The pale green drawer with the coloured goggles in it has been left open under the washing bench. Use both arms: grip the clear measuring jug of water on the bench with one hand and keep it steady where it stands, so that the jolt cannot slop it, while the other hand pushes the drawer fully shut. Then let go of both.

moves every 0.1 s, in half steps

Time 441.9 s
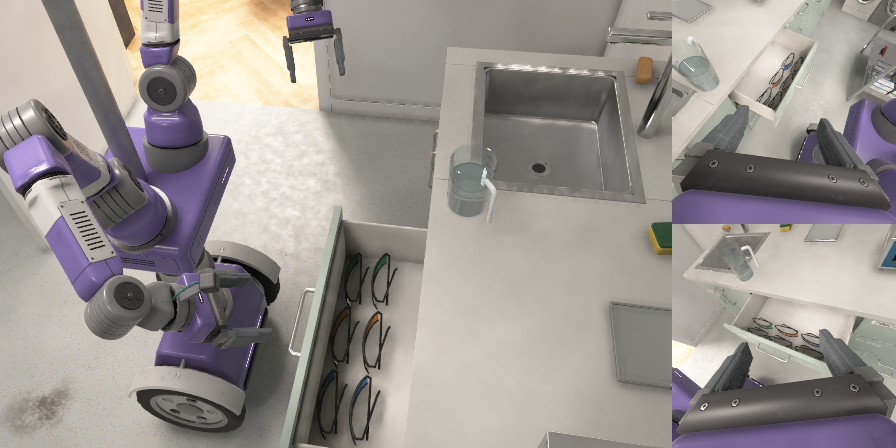C551 R455716384568563536538511408094e376656422 L478711522513567427401502485094e399652571

R500500500500500500460 L500500500500500500460
R501510502499502503460 L507502496501498502460
R502524503499504505460 L519506489502496503460
R502552508497510511460 L543512475506490506460
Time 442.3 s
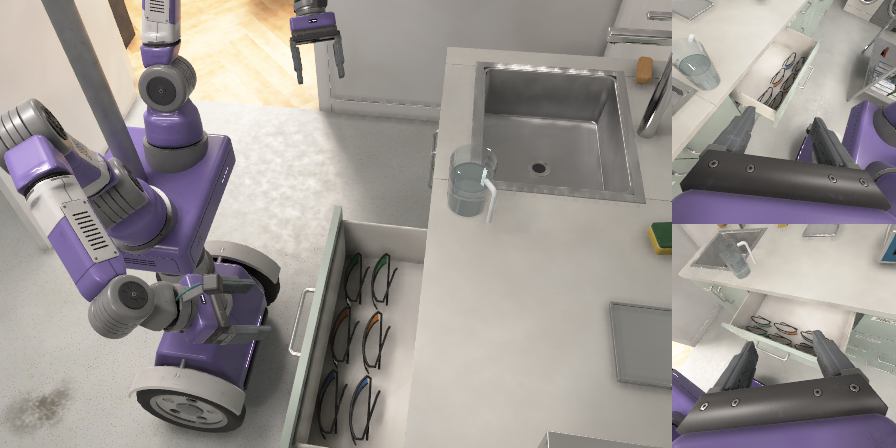C551 R456720384568565534536511407070e376656422 L481712520513568428402500482070e401653571

R504584511496516516460 L569518460509482508469
R504602514493518520460 L583522452512478509500
R501608513492520523460 L588522449511478507500
R499608514493520520460 L588520449513478506500
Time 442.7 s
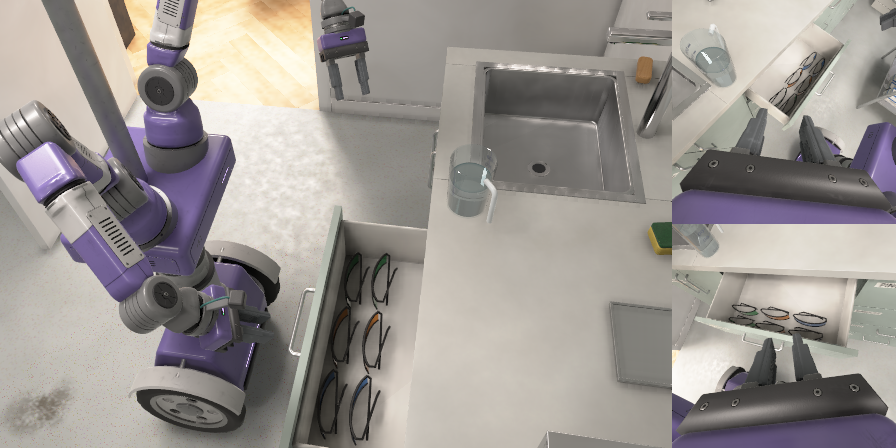C551 R456739387562575523523512403026e377656421 L497716511518574435405496469047e416655567

R497608515493520520500 L588520449512476505500
R498608513491520521500 L588520449511474503500
R498606513490518519500 L588522449511474503500
R498606513492518518500 L588522449511474503500
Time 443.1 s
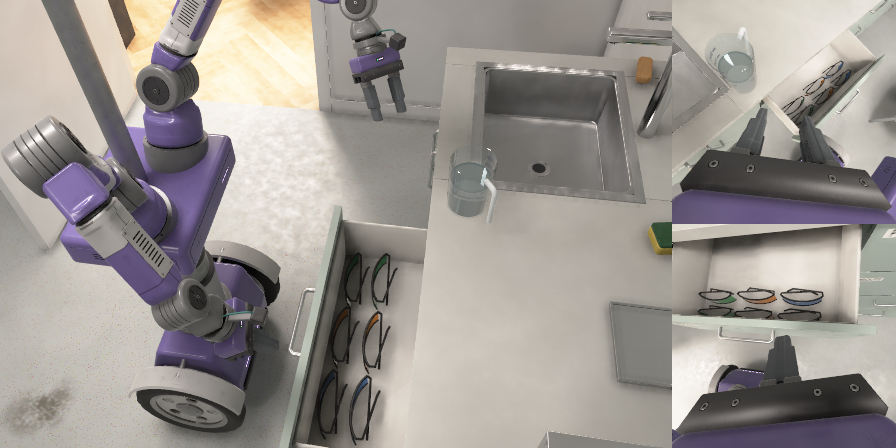C551 R456762390552585511507508401000e384660416 L516721500525580446412496453047e431660557

R499606514492518518500 L588524449510474501500
R498598513491518517500 L587526450509474499500
R500586512492516514500 L584526449508474498500
R500566512493510511500 L579526452507474496500
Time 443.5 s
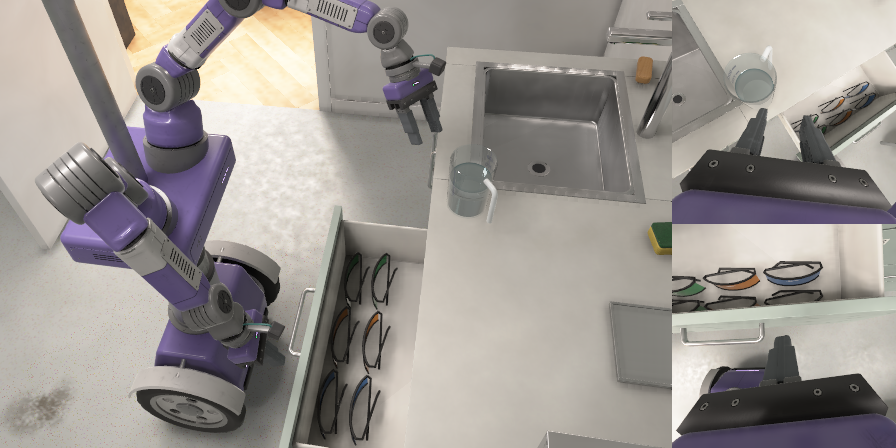C551 R456786393541591499493502400000e395667410 L536727488535584458424499435047e445669541

R500544507495506507500 L570526457507476496500
R499522503498504504500 L552520470505482497500
L533512481502488496500
L518506492
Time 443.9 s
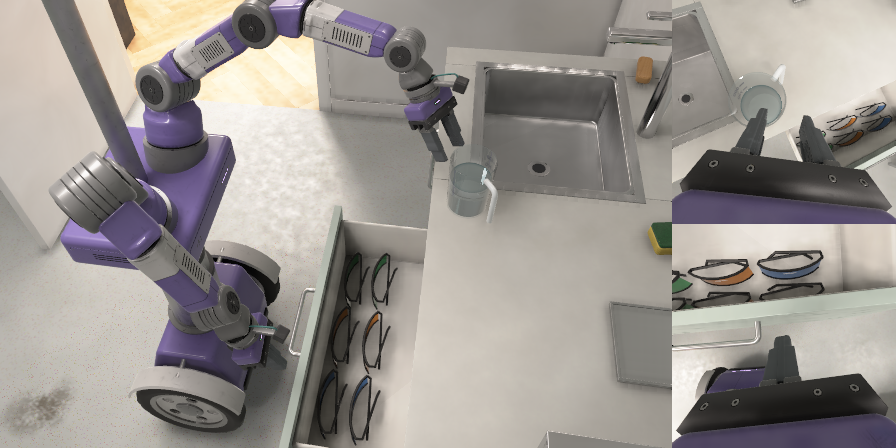C551 R456790394539592496490500400000e399670408 L546731482541584465432503427047e452679529

hold
L502500499500498500500
hold
hold
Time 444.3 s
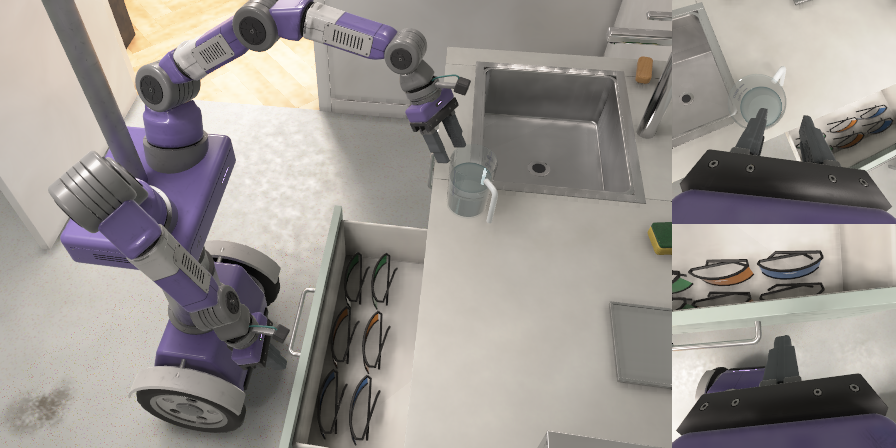C551 R456790394539592496490500400000e399670408 L547731481541584466433503426047e452680528

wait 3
L501500502
hold
L501500502
hold
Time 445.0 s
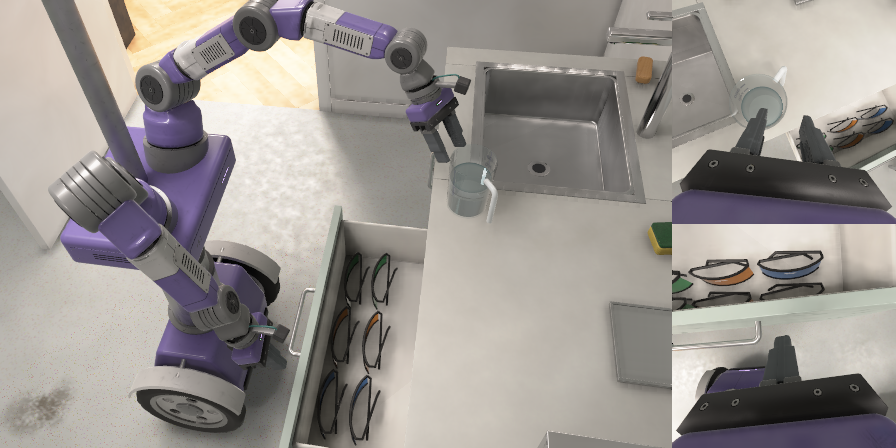C551 R456790394539592496491500400000e399670408 L547731482541584466433503426047e452680528

hold
R504504500 L507512496
R509510499 L513526490
R513514499 L519542485
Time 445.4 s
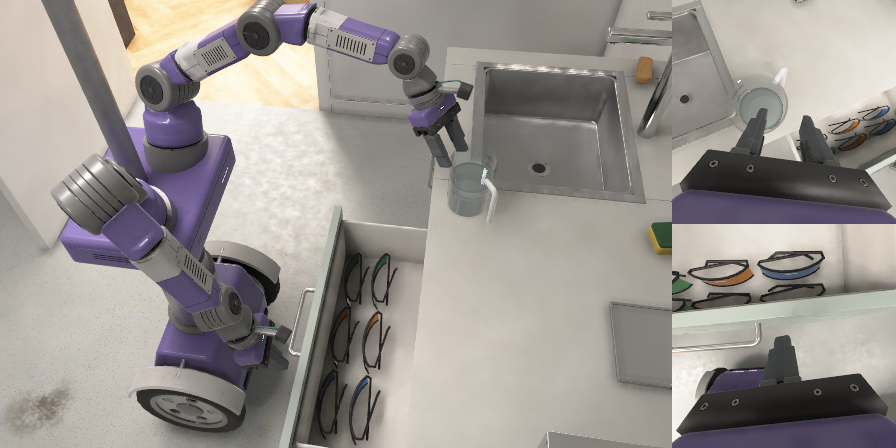C551 R457791394539592496491500400000e400671407 L548734481541584466433503426047e454682527

R515516498 L524550481
R515516498 L524552481
R513516499 L520544484500500500460
R511510498 L514530488500500500460
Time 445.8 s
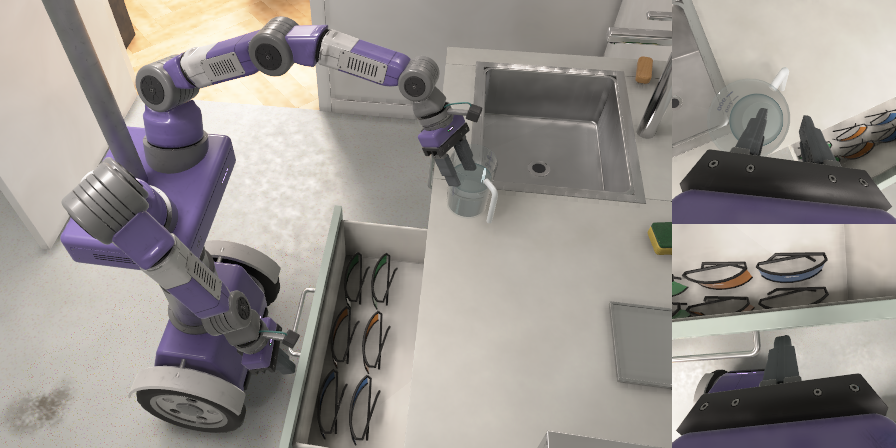C551 R460795394539592496490500400000e403674405 L553745477541585466433503426047e459692524

L508518493500500500460
R503502501 L503508498
hold
R500500500 L500500500500500500464
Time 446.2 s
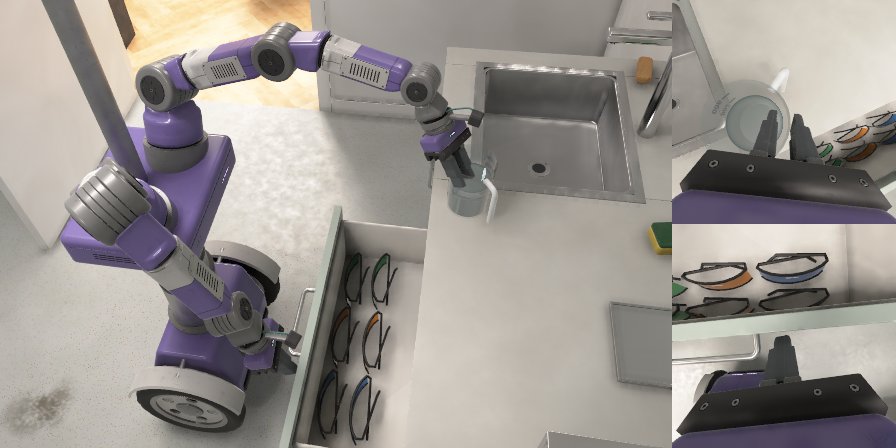C551 R461795394539592496490500400000e404675405 L554747476541585466433503426021e460694523

hold
hold
hold
hold
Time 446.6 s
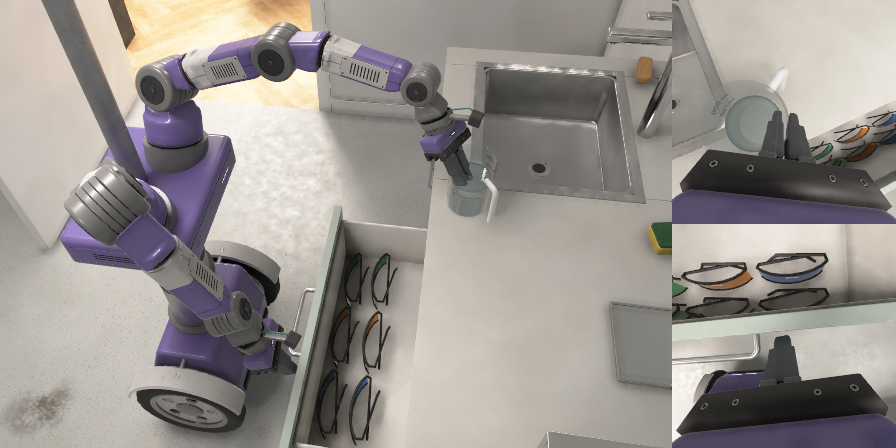C551 R461795394539592496490500400000e404675405 L554747476541585466433503426010e460694523

hold
R504500500
R511500498
R515500498
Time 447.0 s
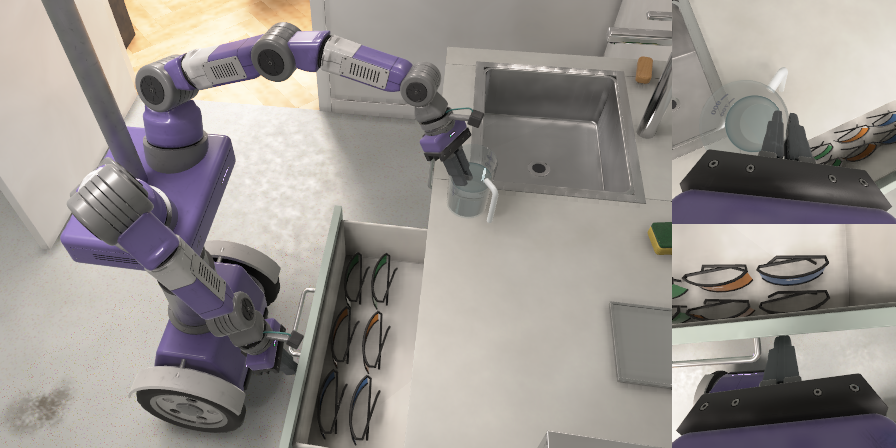C551 R462795394539592496491500400000e405675405 L554747476541585466433503426009e460694523

R519500496499502498500
R529500495500502496500
R537500492500500493500
R550500490499500491500
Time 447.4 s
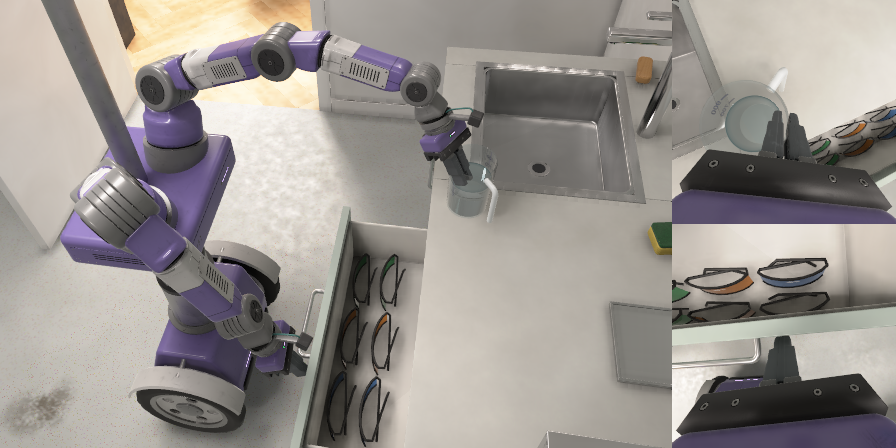C551 R468795392542591496490501400000e407677405 L554746476541584466433503426009e460694523

R562500487498500489500
R575500486497500488500
R583500484497500488500
R586500485497500488500
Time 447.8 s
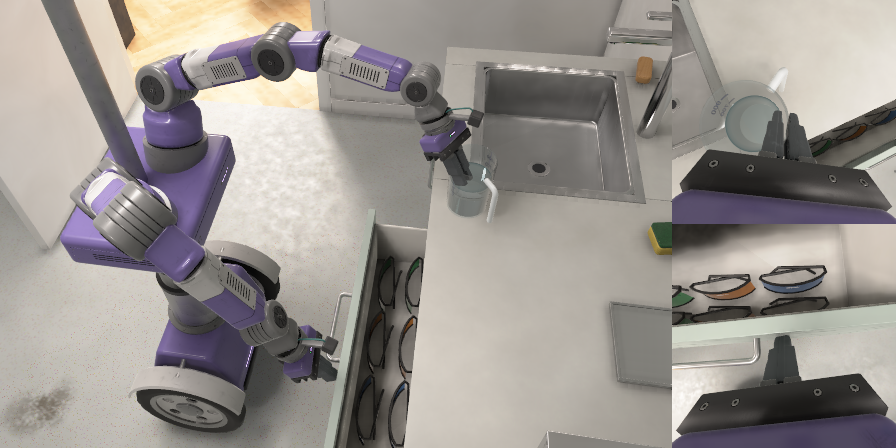C551 R485795389550587495490500400000e412682403 L554747476541584466433503426009e460694523

R586500485499500487500
R586502485498500485500
R586502485498500485500
R586502485499500487500
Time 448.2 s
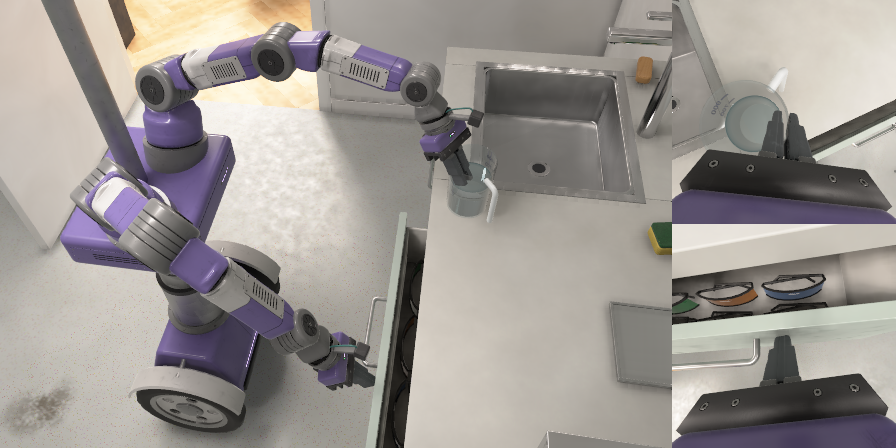C551 R503796386559581494490500400000e419691402 L554747476541584466433503426009e460694523

R584500486499500487500
R574500487497500488500
R561500490498500489500
R549500493
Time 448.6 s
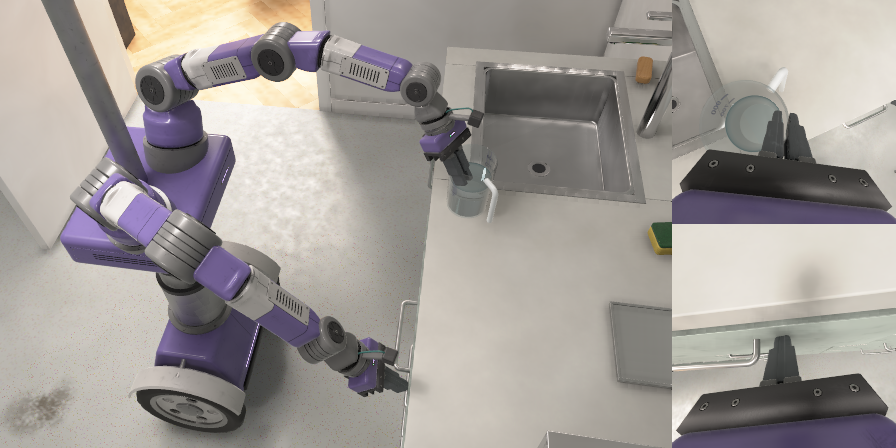C551 R518796383565576494490500400000e427700404 L554747476541585466433503426009e460694523

R538500494499502494500
R528500496
R520500495500500496500
R517500497
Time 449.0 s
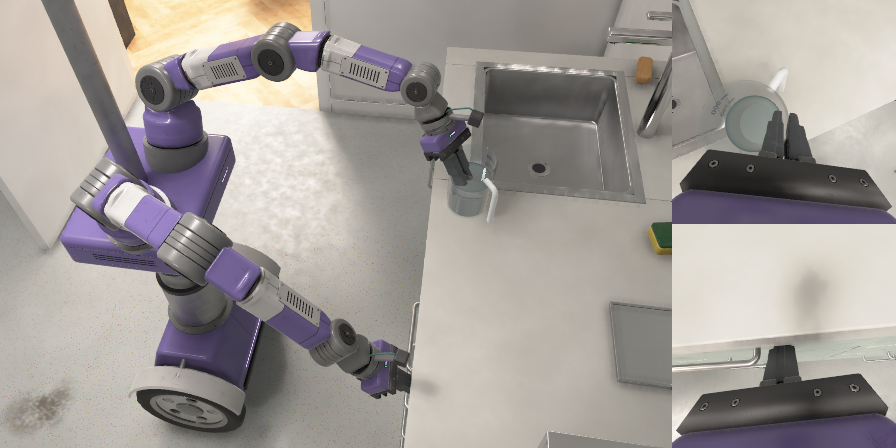C551 R524796383567574494490500400000e430704405 L554746476541585466433503426009e460694523

R512500497
R511500498
R512500497
L502500499500500500500
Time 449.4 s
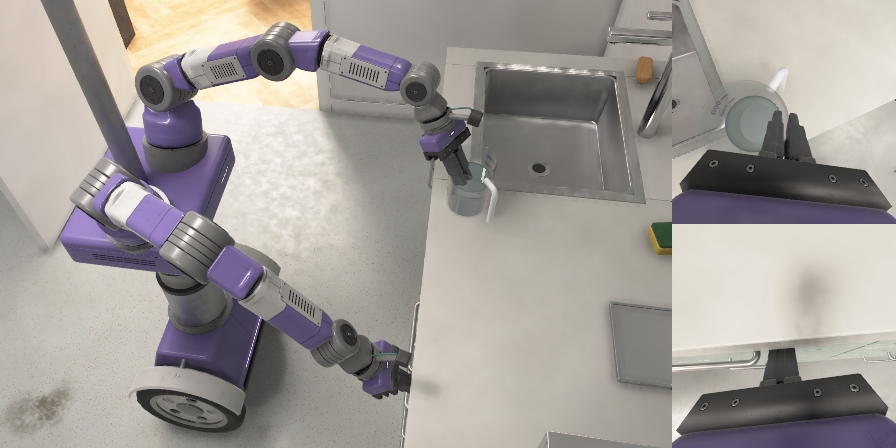C551 R524796383567574494490500400000e431705406 L554746476541584466433503426009e460694523

hold
hold
L502500499500500500537
hold
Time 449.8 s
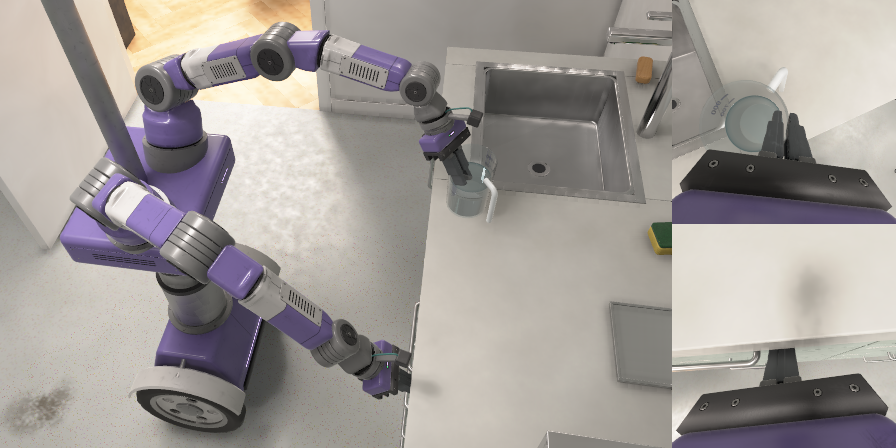C551 R524796383567574494490500400000e431705406 L554747476541584466432503426009e460694523

hold
hold
hold
hold
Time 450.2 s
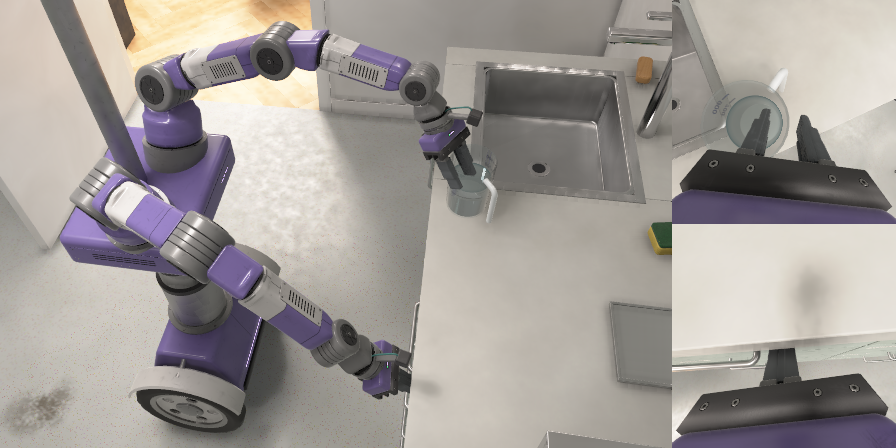C551 R524796383567574494490500400000e431705406 L553746476541584465432503426046e460694523

hold
hold
R508498498 L501498502
R497496499 L496488505
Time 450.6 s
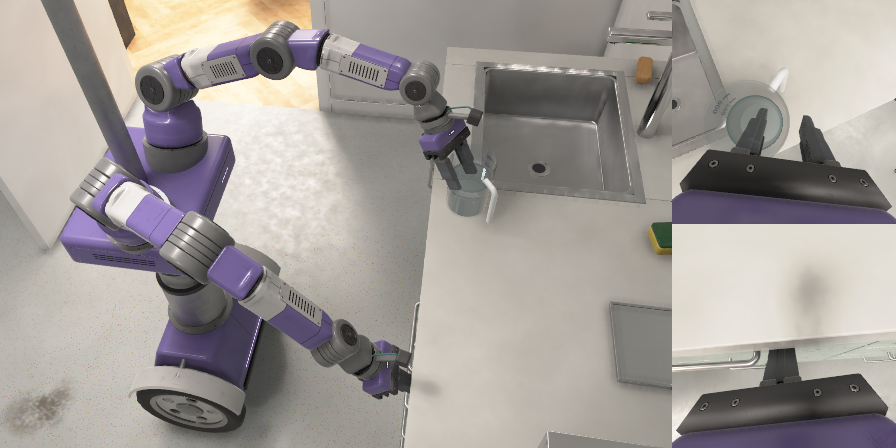C551 R524796383567574494490500400000e431704406 L553746476541584466432503426046e460694523

R479488503499500498540 L486470512
R451482507499500498540 L472448523
R433476509499500498540 L462434531500500500540
R430476511500500500540 L457434534500500500540
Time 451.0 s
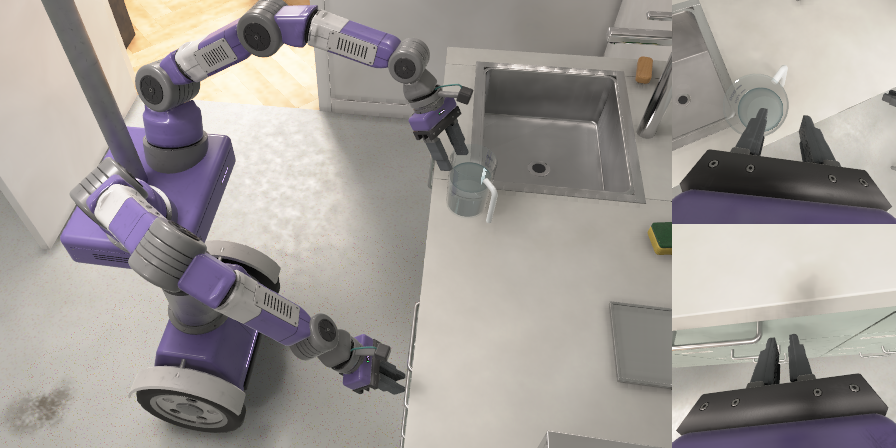C551 R514791384568573493490500401024e421699399 L547734482541584465432503426046e454682527

R433478511500500500540 L455444538500500500540
R434478513500500500540 L452450541500500500540
R442482508501500502540 L455462538501500502531
R462488506501498502533 L467476526
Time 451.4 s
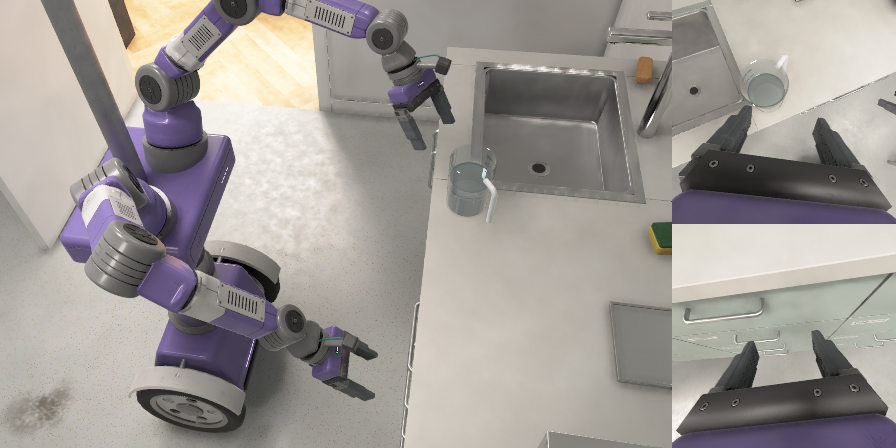C551 R500787386568573493490500401082e407693393 L537724490542584465432503426088e444669535

R481494504 L485492513
L496498505
R498500501
hold
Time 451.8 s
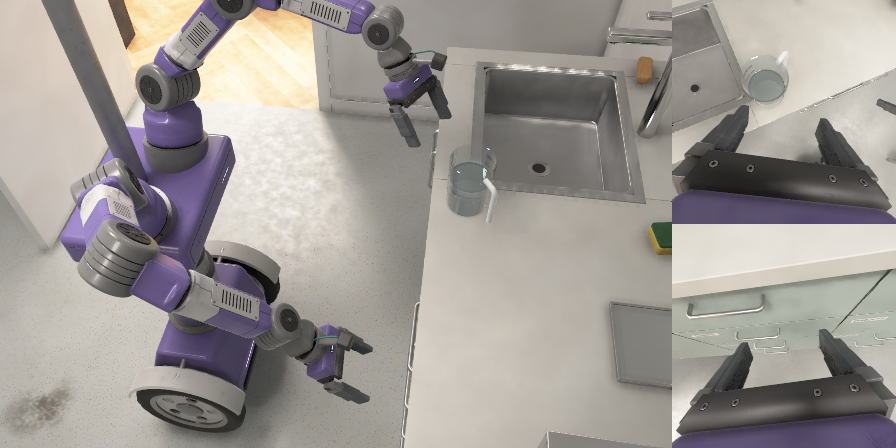C551 R499786386567574493490500400093e405692393 L536724491541584466432503426094e442667537

L501500502
hold
hold
hold
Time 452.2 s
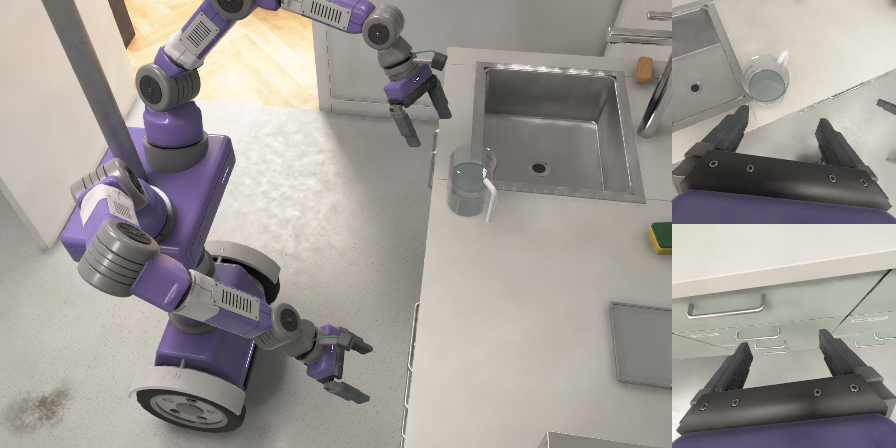C551 R499786386567574493490500400093e405692393 L536724491541585466432503426094e442667537

hold
hold
hold
hold
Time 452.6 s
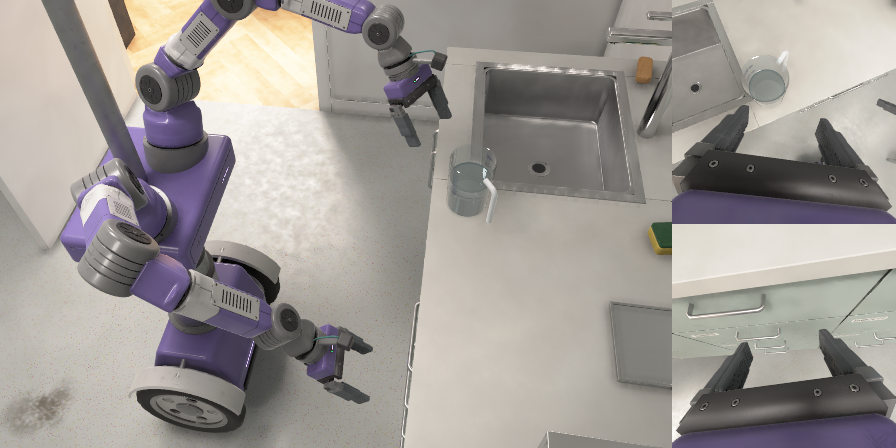C551 R499786386567574493490500400093e405692393 L536724491541585466432503426094e442667537

done
